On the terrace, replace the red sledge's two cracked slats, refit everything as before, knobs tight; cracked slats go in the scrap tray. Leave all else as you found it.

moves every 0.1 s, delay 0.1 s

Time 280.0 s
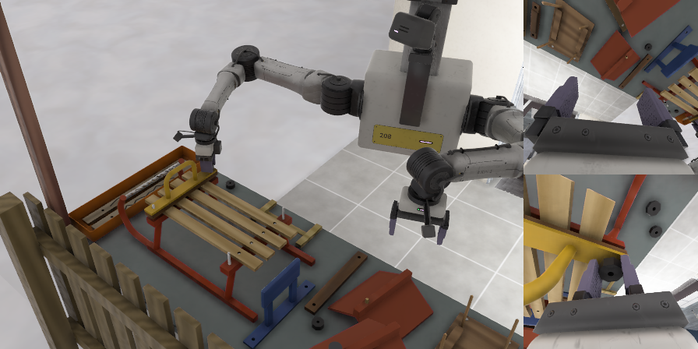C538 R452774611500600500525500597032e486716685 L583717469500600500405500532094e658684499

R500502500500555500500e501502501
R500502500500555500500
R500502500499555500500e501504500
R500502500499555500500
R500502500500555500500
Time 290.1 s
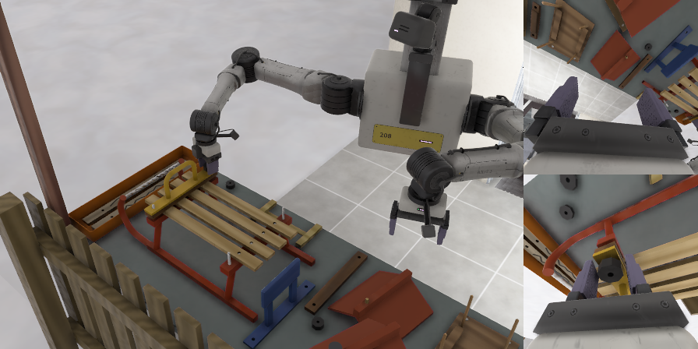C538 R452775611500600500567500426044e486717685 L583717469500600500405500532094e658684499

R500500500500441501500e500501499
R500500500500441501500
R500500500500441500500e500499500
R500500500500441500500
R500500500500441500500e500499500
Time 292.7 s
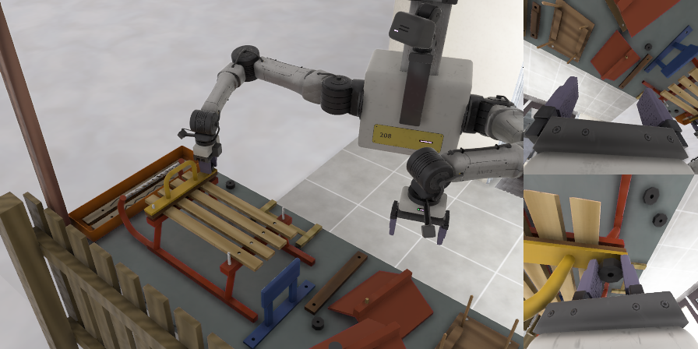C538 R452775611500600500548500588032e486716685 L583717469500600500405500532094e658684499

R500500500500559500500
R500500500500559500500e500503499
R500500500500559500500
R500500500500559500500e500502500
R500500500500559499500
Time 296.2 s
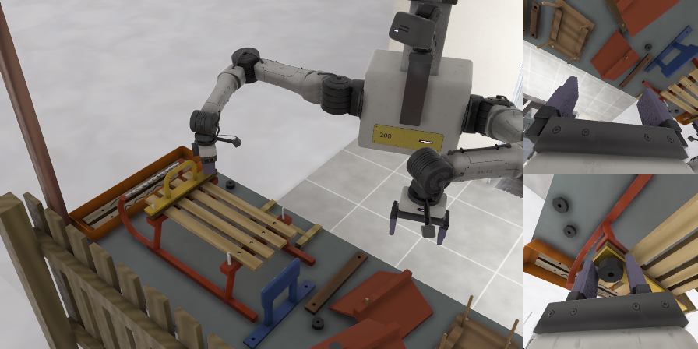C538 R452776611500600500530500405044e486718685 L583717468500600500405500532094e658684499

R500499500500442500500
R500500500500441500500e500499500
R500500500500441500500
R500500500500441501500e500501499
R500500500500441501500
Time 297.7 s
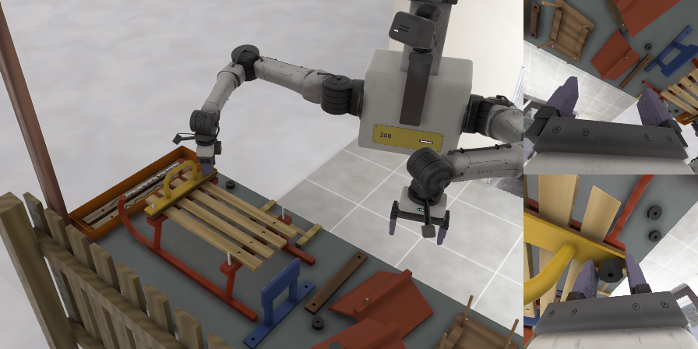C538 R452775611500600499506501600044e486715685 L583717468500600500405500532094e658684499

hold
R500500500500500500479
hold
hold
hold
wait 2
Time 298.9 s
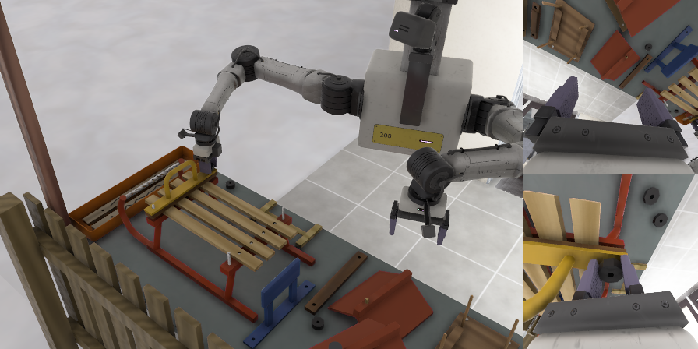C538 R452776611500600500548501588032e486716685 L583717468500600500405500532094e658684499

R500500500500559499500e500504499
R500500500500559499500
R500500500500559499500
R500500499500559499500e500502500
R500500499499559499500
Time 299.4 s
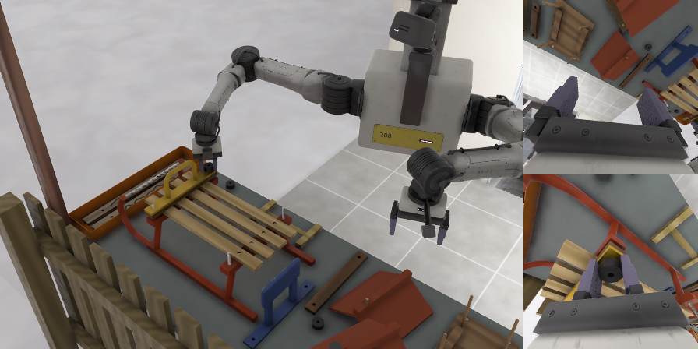C538 R452776611499600500600501500032e486716685 L584717468500600500405500532094e658684499

R500500499499558499500e500505499
R500500499499559499500
R499500499499559499500e500502500
R499500500499559499500
R499500500499559500500e501503501
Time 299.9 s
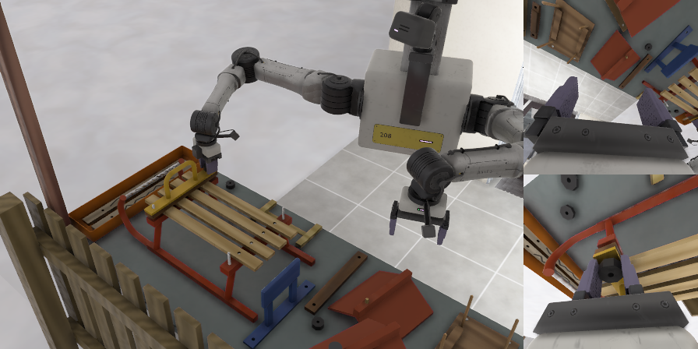C538 R452776611500600500549501413032e486717685 L584717469500600500405500532094e658684499

R499500500499559500500
R499500500499559500500e501505501
R499500500499559500500
R499500500499559500500e501503501
R499500500499559500500
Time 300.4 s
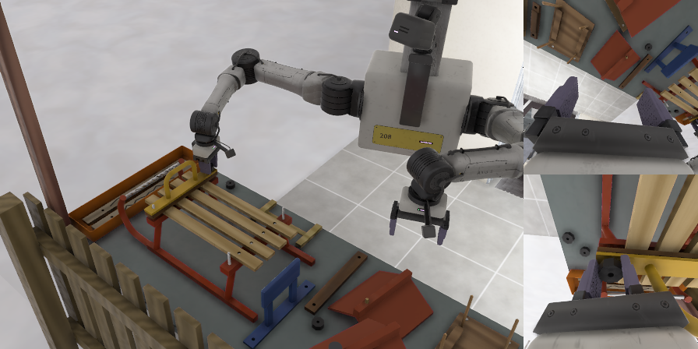C538 R452776611500600501447501415032e486719685 L584717468500600500405500532094e658685499

R499500500499558500500e502505502
R499500500499558501500
R499500500499555501500e502505502
R499500500499535501500
R500500500499514501500
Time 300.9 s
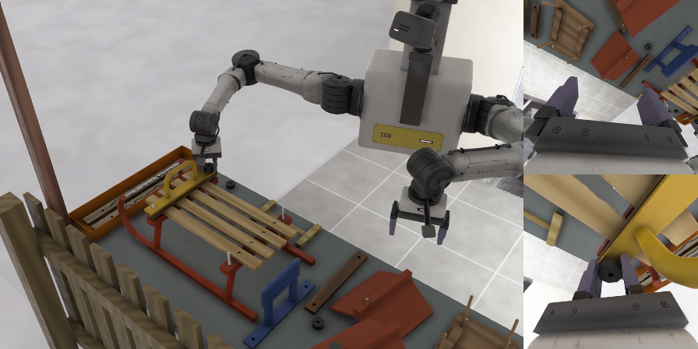C538 R452776611501600500400501499032e486720685 L584717468500600500405500532094e658684499

hold
hold
R500500500500500501512
hold
hold
hold
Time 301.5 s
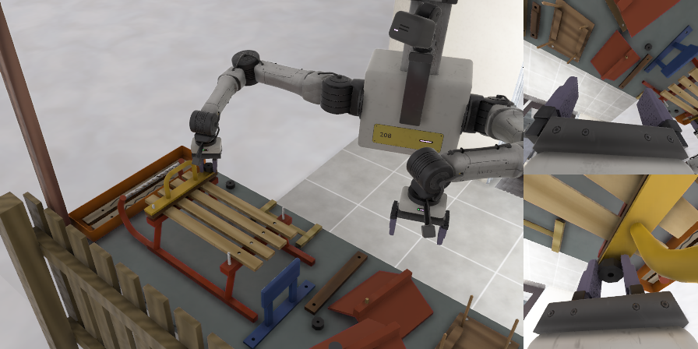C538 R452776611500600500400500504037e486720685 L583717468500600500405500532094e658684499

R500499500
R500493500
R500487500
R504483497500496500500
R510481491500491500505
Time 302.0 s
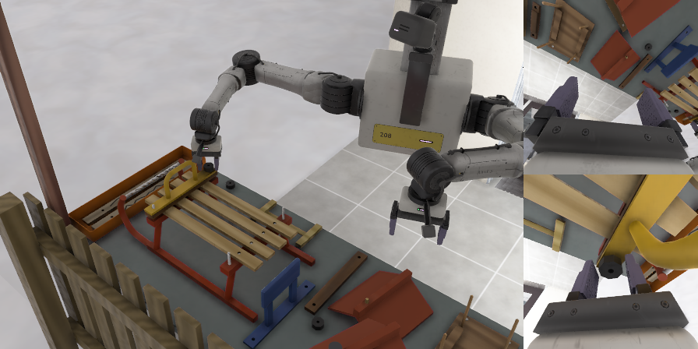C538 R452773611500600500400500504044e486720685 L583717468500600500405500532094e658684499

R521481481500482500500
R531483471500474500500e489500486
R537486465500468500500e485501479
R539488462500466500500
R539489461500465500500
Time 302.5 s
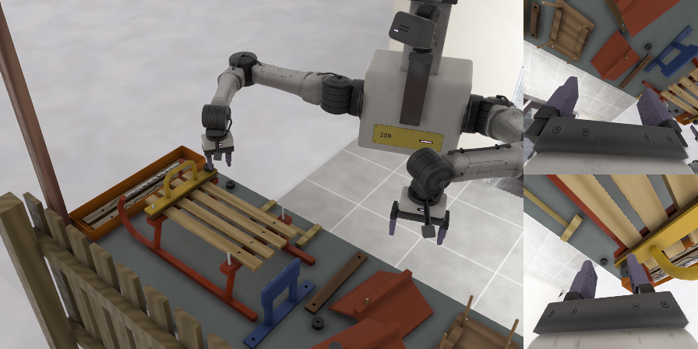C538 R464764600499600500405499469049e482719680 L583717469500600500405500532094e658684499

R539491460500465499500
R538494459500465499500
R536497457500465500500
R534499455500466500500
R531502454500467500500
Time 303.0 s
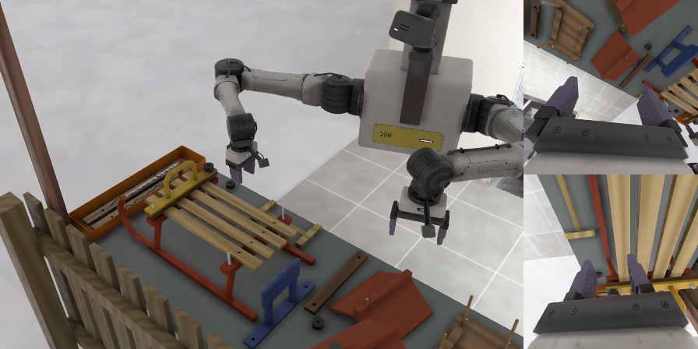C538 R484760578500600500443500418049e470716658 L583717469500600500405500532094e658684499

R529506453500469500500
R527508452499471500500
R527509451499472500500
R526509451500474500500
R527508452500475500500e506498440
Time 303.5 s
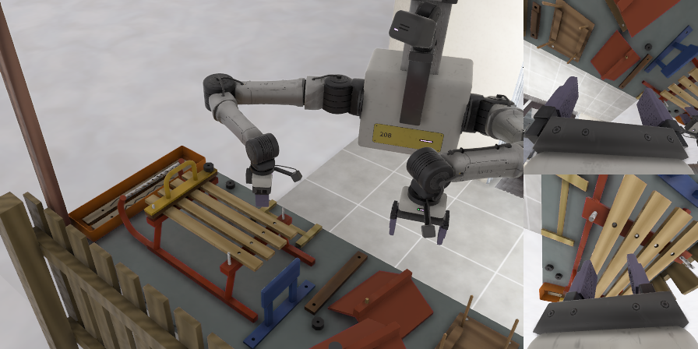C538 R499763552500600500496500400049e464714627 L583717468500600500405500532094e658684499

R528506452500476500500e509495442
R529504452499477500500
R529503453499477500500
R531505454500477500500
R531507454500477500500
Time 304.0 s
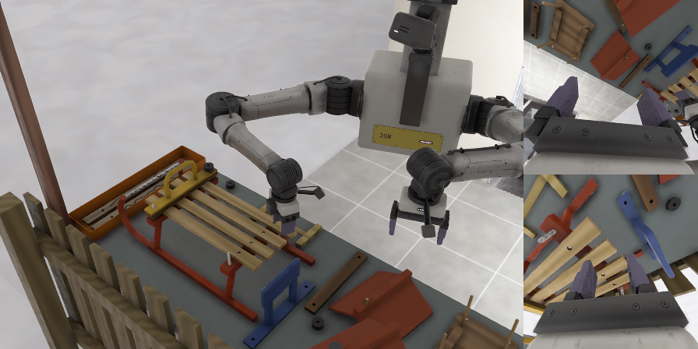C538 R513766527500600500540500408049e469713595 L583717468500600500405500532094e658684499

R530511455500475500500
R529516456499474500500
R527525458499473500500
R523531461499472500500
R518539466500471500500
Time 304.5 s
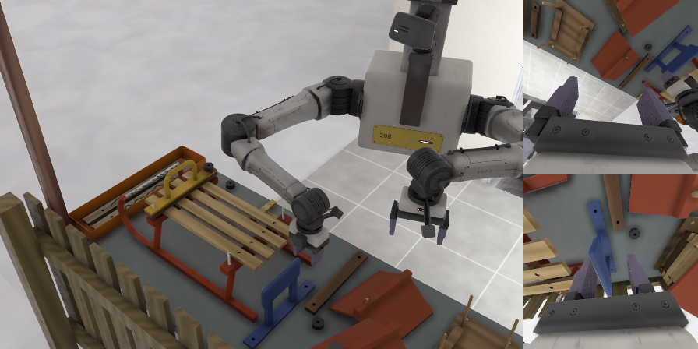C538 R528773503500600500577500436049e482717570 L583717468500600500405500532094e658684499

R514544470500472500500e527520473
R509549476499474500500
R505549481499476500500
R501543489500481500500
R499533493499486500500
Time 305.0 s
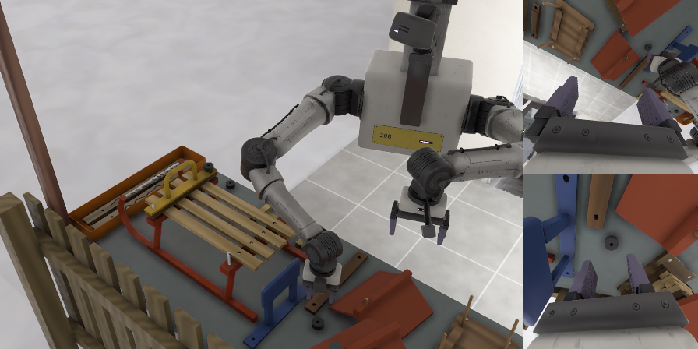C538 R535796488500600500598500480049e496729556 L583717468500600500405500532094e658684499

R498519496499493500500
R498508498500497500500
hold
hold
R500500501
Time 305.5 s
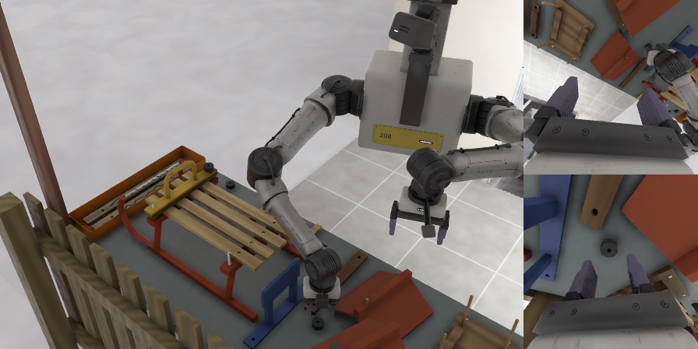C538 R535806485500600500600500494049e499734554 L583717468500600500405500532094e658684499

hold
hold
hold
R499507500
R498516500
R498528500
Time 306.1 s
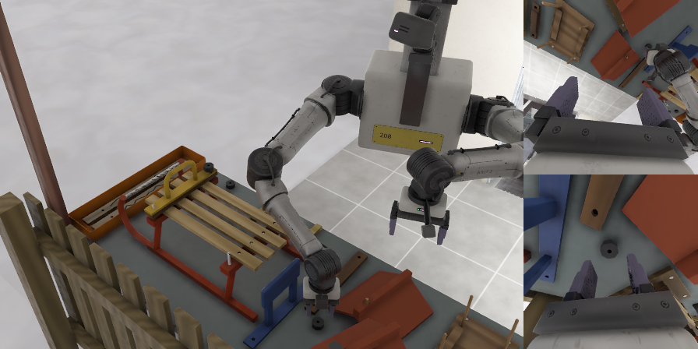C538 R535808486500600500600500493049e499734555 L583717468500600500405500532094e658684499

R499534500
R500530500500499500500
R500520500
R500509500
R500503500
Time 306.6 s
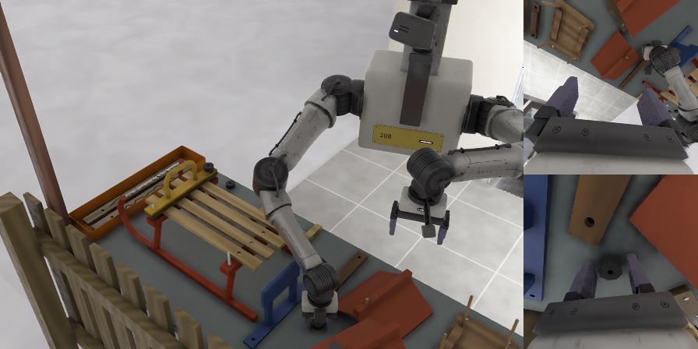C538 R534821486500600500600500494049e503742554 L583717468500600500405500532094e658684499

hold
R500500500499500500474
hold
hold
hold
hold
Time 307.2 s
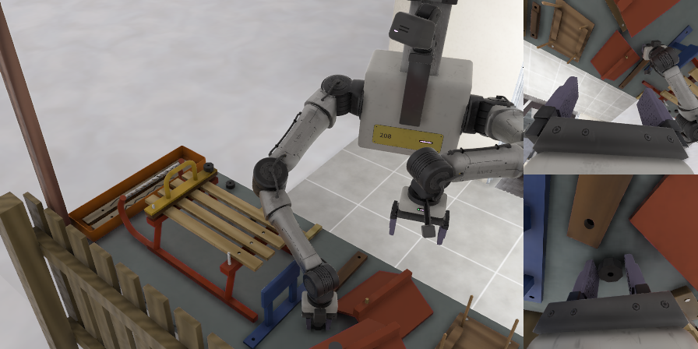C538 R534821486500600499600500494038e503743554 L583717469500600500405500532094e658684499

hold
R500499500
R500493500
R500488500
R500485499
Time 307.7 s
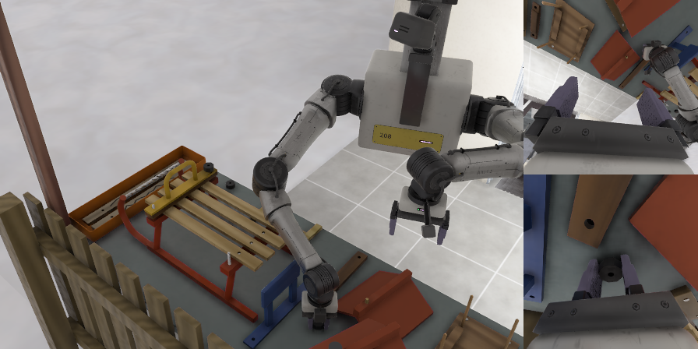C538 R534820486500600499600500494032e502742554 L584717469500600500405500532094e658684499

R500486500
R500491500
hold
hold
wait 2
R499494501
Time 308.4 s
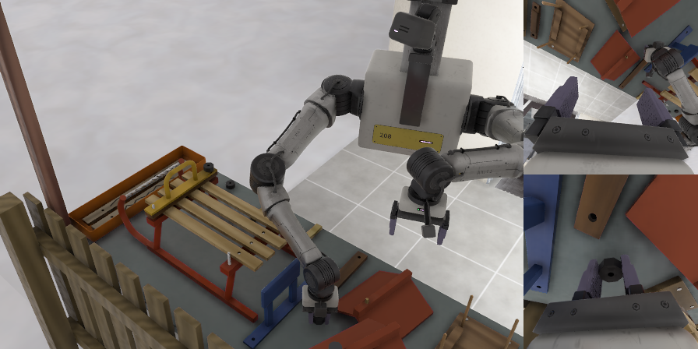C538 R534815486500600499600500494032e501739554 L583717468500600500405500532094e658684499

R497487502501499501500
R495473503501498501500
R494462504500497500500
R491453506500496499500
R488451508501495500500e482471511
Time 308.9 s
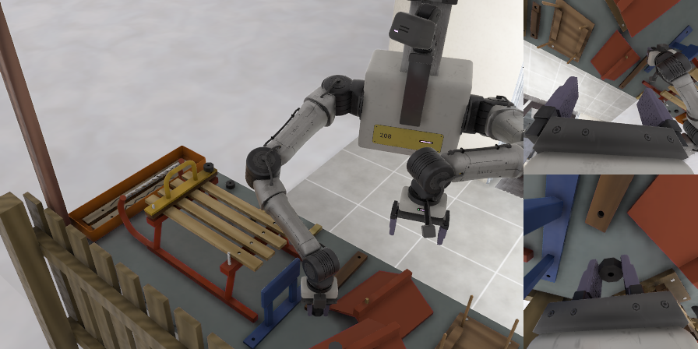C538 R533805487499600499600501497032e497733556 L584717468500600500405500532094e658684499

R486450509500494500500e482469512
R483451510500493500500
R478455514501492500500
R472459518501492500500
R466468522500491500500
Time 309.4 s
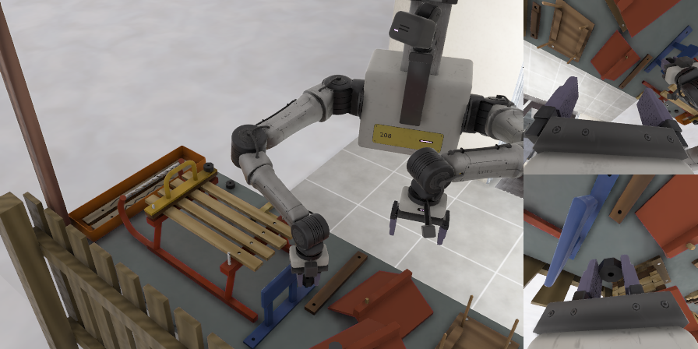C538 R524779492500600500600500508032e487719564 L584717468500600500405500532094e658684499

R461476526500490500500
R458484529501489500500
R458488530501489500500
R458491531500490500500
R457493531500490500500
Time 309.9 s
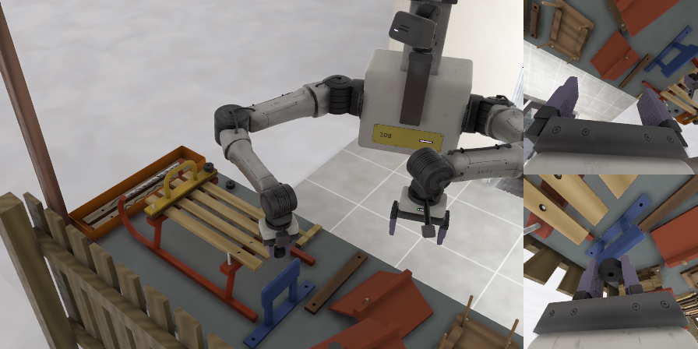C538 R505767507500600500596500527032e474713582 L583717469500600500405500532094e658684499

R456495531500490500500
R455496530500490500500e487496538
R455498528500490500500
R454499527500490500500
R454500527501490500500
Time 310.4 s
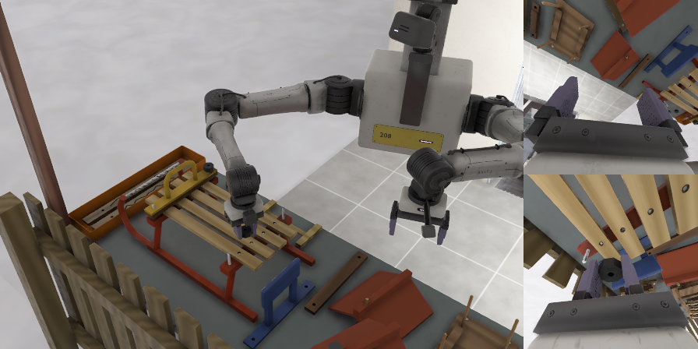C538 R482764523500600499590500544032e467712604 L583717469500600500405500532094e658684499

R453500526501490501500
R453500525500490501500
R452501524500489500500
R452501524500489500500
R453501524500488501500
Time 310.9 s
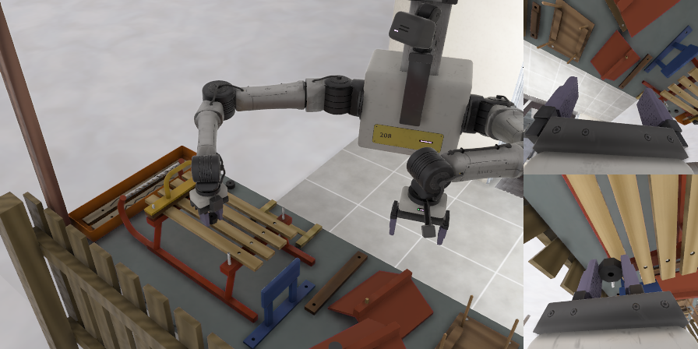C538 R457764537500600500580500560032e464714619 L583717468500600500405500532094e658684499

R453500524500487501500
R453500525500486500500
R453500525500484500500
R453499526500482501500e500497507 Le500500500
R455498527500480501500
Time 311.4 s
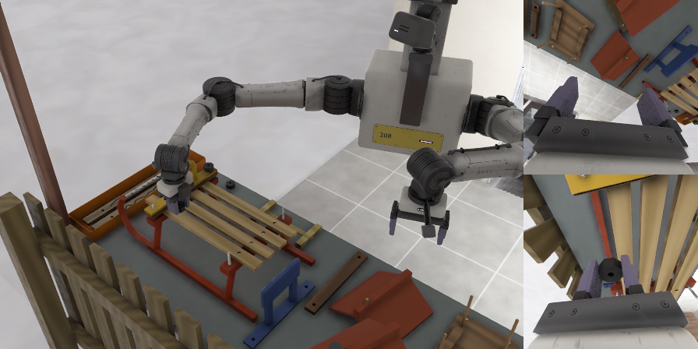C538 R433765551500600500563500578032e464715626 L583717468500600500405500532094e658684499

R458497527500479500500
R466497524500481500500
R476497518500484501500
R487498510500491501500
R495500504501496500500
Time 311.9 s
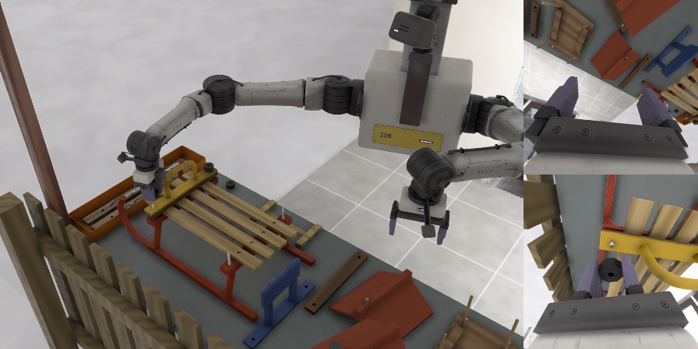C538 R413763564500600499533501594032e464714628 L583717469500600500405500532094e658684499

R499500501
hold
hold
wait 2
R499505500499500500500
R499510500
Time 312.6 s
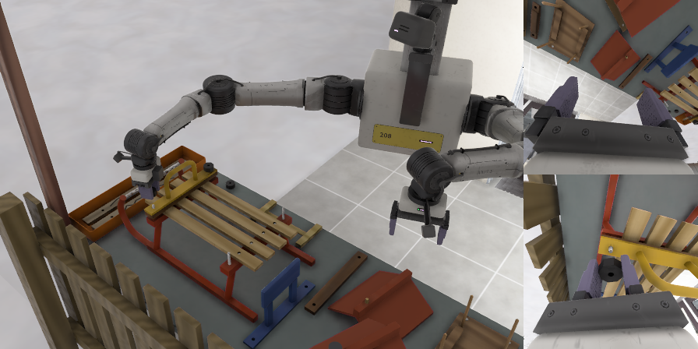C538 R412763565500600500530500595032e464714628 L583717468500600500405500532094e658684499

R500516500
R500519500
R500517500
R500511500
R500508500
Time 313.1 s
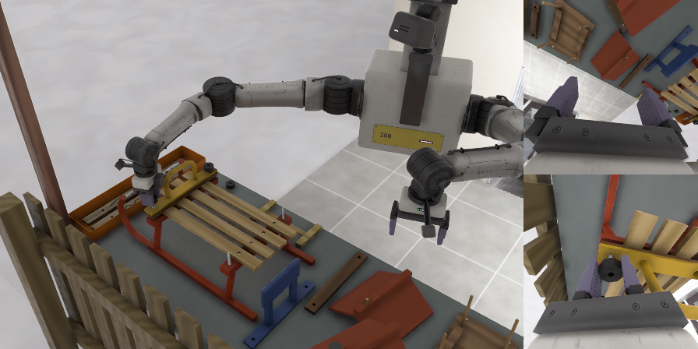C538 R412771565500600499530501595032e464716628 L583717468500600500405500532094e658684499

R500507500
R499507500
R499506500
hold
hold
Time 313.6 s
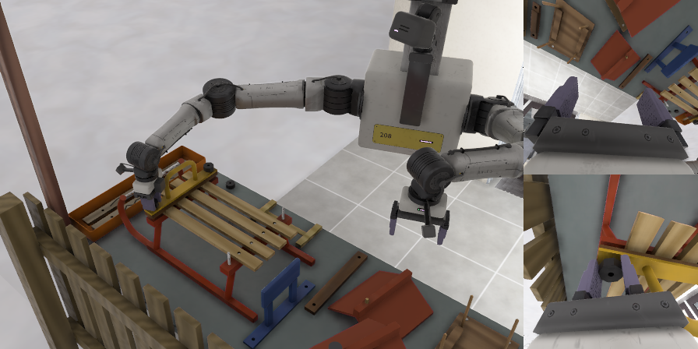C538 R412774565500600499530501595032e464717627 L584717468500600500405500532094e658684499

R499502501500522501500
R500502501500544500500
R500502501500554500500
R500502501500555500500
R500502501500555500500e499498500
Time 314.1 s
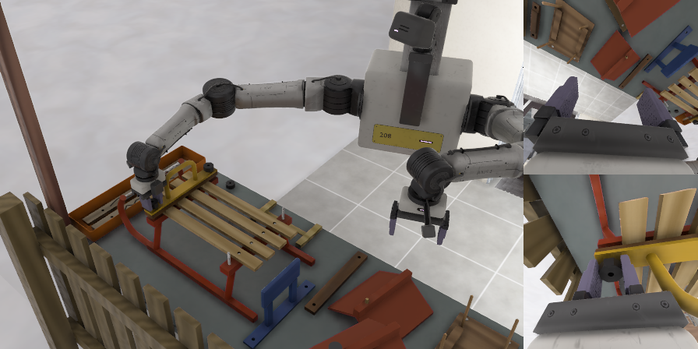C538 R412774565500600499572501569032e464717628 L583717468500600500405500532094e658684499

R500502501500555500500
R500502500500555500500
R500502500500555500500
R500502500500555500500
R501502500499555499500
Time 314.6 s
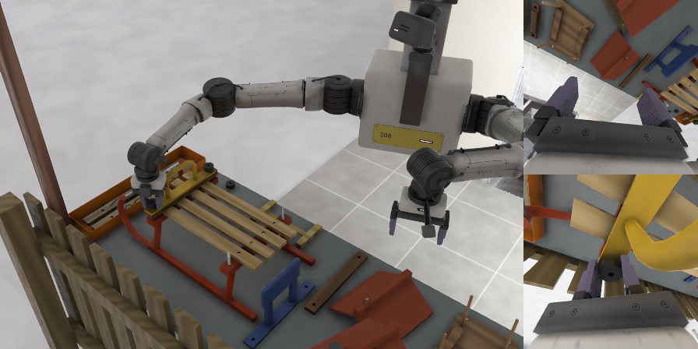C538 R412774566499600500598500479032e464717628 L583717469500600500405500532094e658684499

R500502500499556499500
R500502499499556499500e499498499
R500502499499556499500
R500502499499555499500
R500502499499555500500
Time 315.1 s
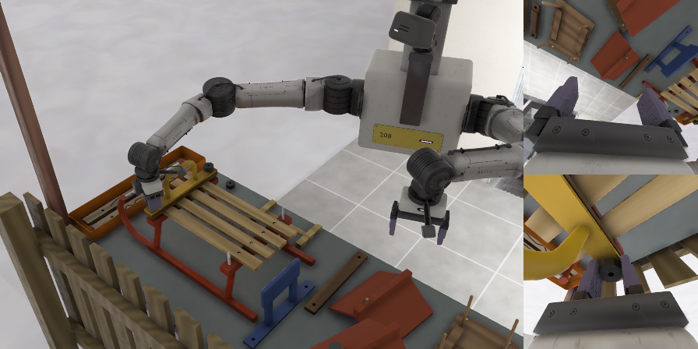C538 R412774565499600500536500407032e464717628 L583717469500600500405500532094e658684499

R500502499499555500500
R500502499499556500500
R499502499499556500500
R499502499499555500500e499498499
R499502499499555500500
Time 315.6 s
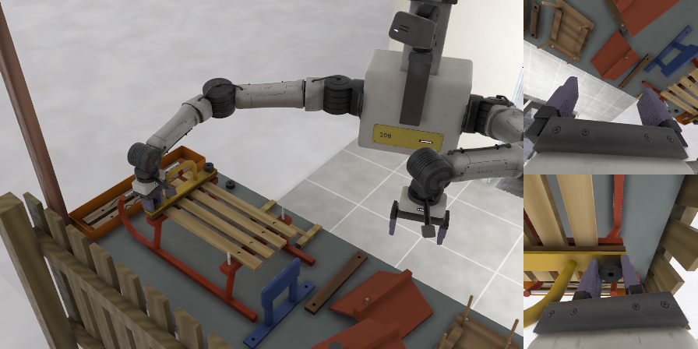C538 R412775565500600501441500419032e464717627 L583717469500600500405500532094e658684499

R499502499499555500500
R499502499499556500500
R499502500499555501500
R499502500499552501500
R499502500499533501500
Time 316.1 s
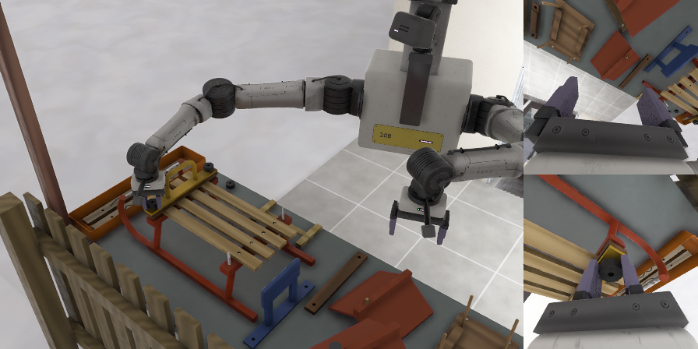C538 R412775565500600500400500505032e464717626 L583717469500600500405500532094e658684499

R499502500499513501500
hold
hold
R499502500499500501512
hold
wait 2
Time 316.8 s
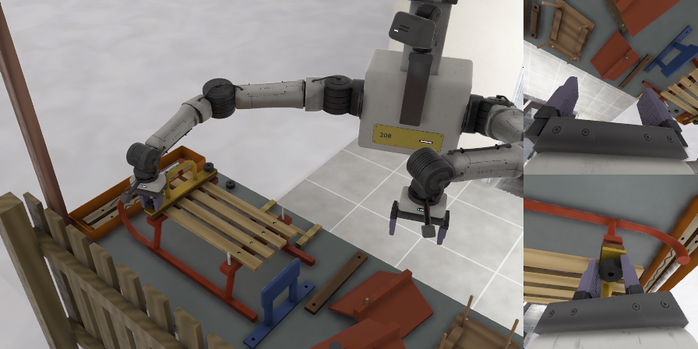C538 R412775565500600500406500533032e464717626 L583717468500600500405500532094e658684499

hold
hold
R500499499500497500500
R500499499500477500500
R500500500500455500500e499497500
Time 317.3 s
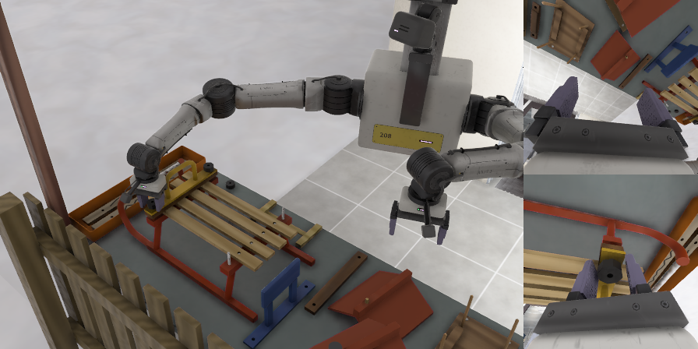C538 R412775565500600500405500532044e464717627 L583717469500600500405500532094e658684499

R500500501500444500500
R500500500500442500500
R500500500500442501500
R501500500500442501500
R500500500500442500500
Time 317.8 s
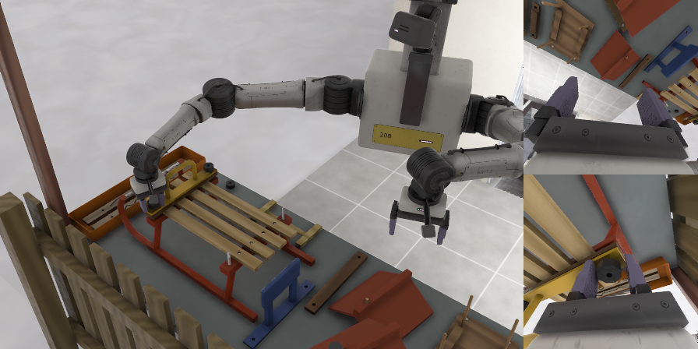C538 R412775565500600499418499442044e464717627 L583717468500600500405500532094e658684499

R500500500500442500500
R500500500500441501500
R500500501500441501500e499498501
R500500500500442500500
R500500500500442500500
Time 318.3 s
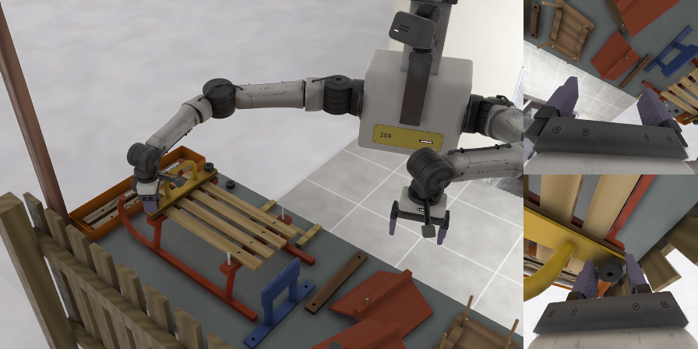C538 R412775565500600499510499401044e464717627 L583717468500600500405500532094e658684499

R500501500500441501500
R500500500500442501500
R500500500501442501500
R500500500501442500500
R500500500500442500500e499498500
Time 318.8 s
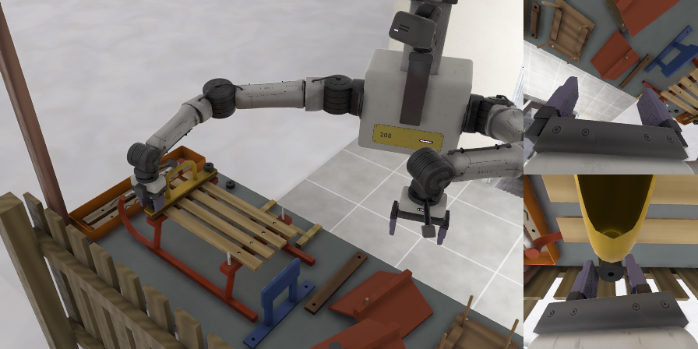C538 R412775565499600500592500460044e464717627 L583717469500600500405500532094e658684499

R500500500500442500500
R500500500500442500500
R500500500500442500500
R500500500500442500500
R500500501500441501500
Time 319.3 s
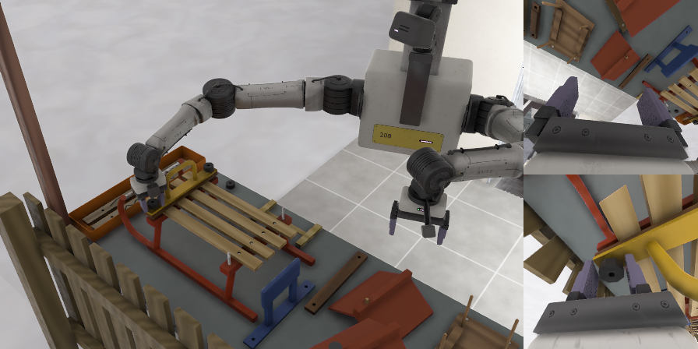C538 R412775565500600499580500560044e464717627 L583717468500600500405500532094e658684499

R500500500500442501500
R500500500500442500500e499496500
R500500500501442500500
R500499500500446500500
R501500500500465500500
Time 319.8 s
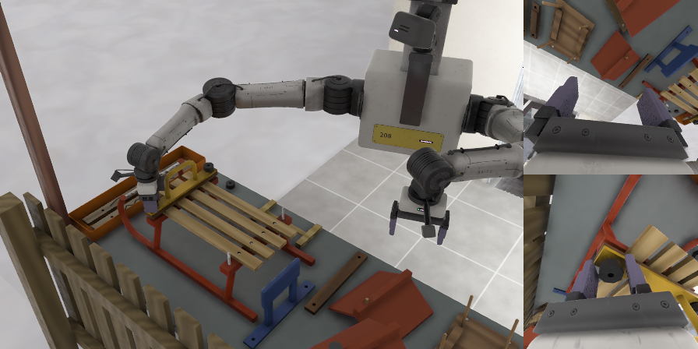C538 R412775565500600499487501599044e464717627 L583717468500600500405500532094e658684499

R500501501500486500500
R500500500
hold
hold
hold
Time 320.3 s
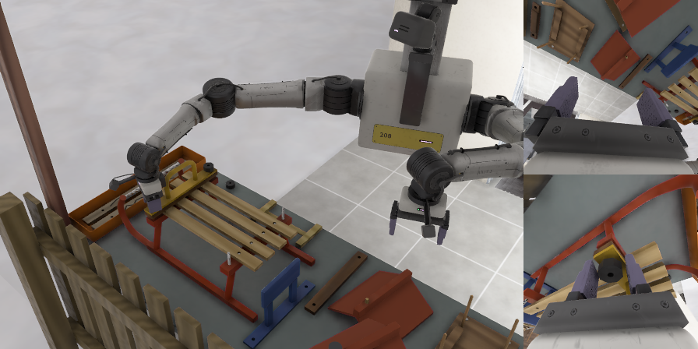C538 R412775565500600499457501590044e464717627 L583717468500600500405500532094e658684499

R500500500500500500479
hold
hold
hold
hold
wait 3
